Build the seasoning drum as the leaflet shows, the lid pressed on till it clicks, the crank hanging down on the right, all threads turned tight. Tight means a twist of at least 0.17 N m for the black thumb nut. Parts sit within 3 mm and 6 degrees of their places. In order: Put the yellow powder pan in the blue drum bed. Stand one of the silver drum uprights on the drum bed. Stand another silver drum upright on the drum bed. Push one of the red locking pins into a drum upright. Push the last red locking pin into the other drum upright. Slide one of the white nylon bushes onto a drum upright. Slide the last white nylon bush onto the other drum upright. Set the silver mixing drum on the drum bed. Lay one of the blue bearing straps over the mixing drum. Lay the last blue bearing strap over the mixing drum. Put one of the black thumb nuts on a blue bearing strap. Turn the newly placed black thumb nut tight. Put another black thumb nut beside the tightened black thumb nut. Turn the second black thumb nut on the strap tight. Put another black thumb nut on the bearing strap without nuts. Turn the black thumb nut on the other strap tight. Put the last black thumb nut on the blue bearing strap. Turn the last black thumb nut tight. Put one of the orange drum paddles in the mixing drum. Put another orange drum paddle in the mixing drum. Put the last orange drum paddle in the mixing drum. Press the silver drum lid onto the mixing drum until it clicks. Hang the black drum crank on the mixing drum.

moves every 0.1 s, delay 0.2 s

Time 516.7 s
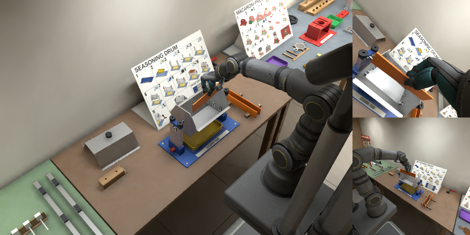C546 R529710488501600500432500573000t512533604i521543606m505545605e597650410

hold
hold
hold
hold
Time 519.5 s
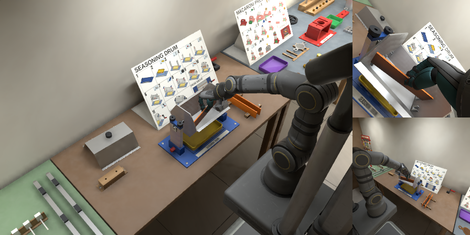C546 R528733489497600503424496565000t512533604i521543606m505545605e594650418

hold
hold
hold
hold
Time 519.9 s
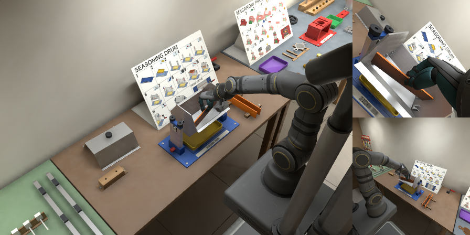C546 R528734489497600503424496565000t512533604i521543606m505545605e594650419

hold
hold
hold
hold
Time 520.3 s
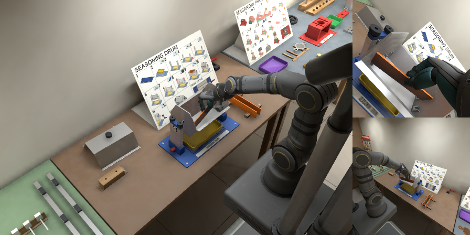C546 R528734489497600503424496565000t512533604i521543606m505545605e593650419

hold
hold
hold
hold
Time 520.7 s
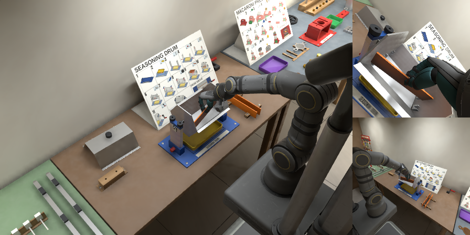C546 R528734489497600503424496565000t512533604i521543606m505545605e593650419

hold
hold
hold
hold
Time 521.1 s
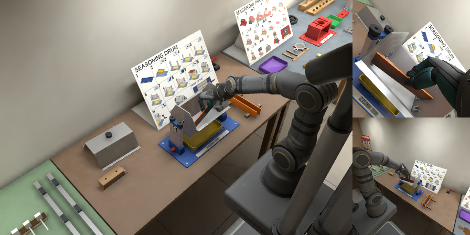C546 R528734489497600503424496565000t512533604i521543606m505545605e593650419

hold
hold
R501499499500505501500
R502499498500511501500
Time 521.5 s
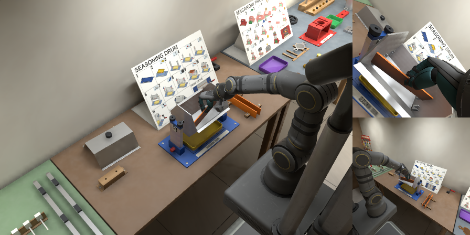C546 R528734489497600503424496565000t512533604i521543606m505545605e593650419

R503499497500516501500
R502499497500518500500
R502500499500514500500
R502502500
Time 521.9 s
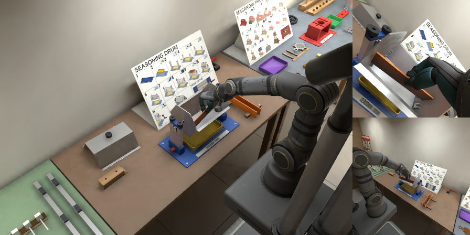C546 R529734488497600503430496571000t512533604i521543606m505545605e594650417

R501503501
R501504501
R500506501
R500507501
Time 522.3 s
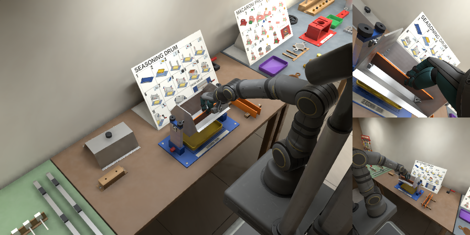C546 R529734487497600504439495579000t512533604i521543606m505545605e592650414

R500507501
R500507501
R500507501
R500507500
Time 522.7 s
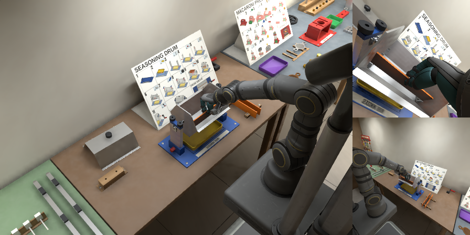C546 R529736488497600504439496579000t512533604i521543606m505545605e592650415

R500507500502500502500
R500507500503500504500
R501506500505500505500
R500504501505500505500
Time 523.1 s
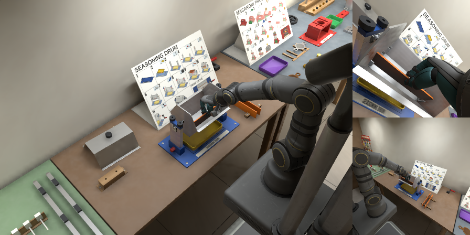C546 R529738487497600504439495579000t513533604i521543606m505545605e591650416

R500503501504500504500
hold
hold
hold
